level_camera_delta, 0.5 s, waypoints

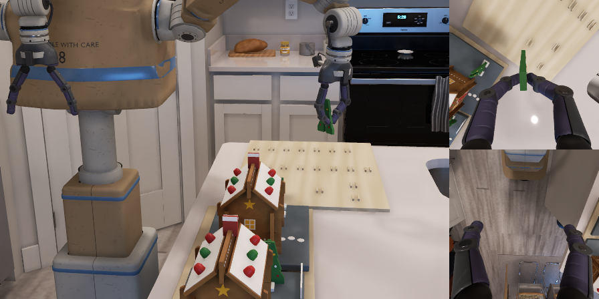R -411 314 1306, 0 100 0, 99 0 -13, 126, tips 0 -74 146, 0 74 147. L 249 379 1416, -7 99 12, 86 -1 51, 2, tips 0 10 145, 0 -9 146. Base. Camera 604, -1 30 95, 100 2 0

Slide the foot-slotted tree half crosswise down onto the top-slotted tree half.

R500500500500500500500 L420507424500425502498t500493498i500511495 B500500500
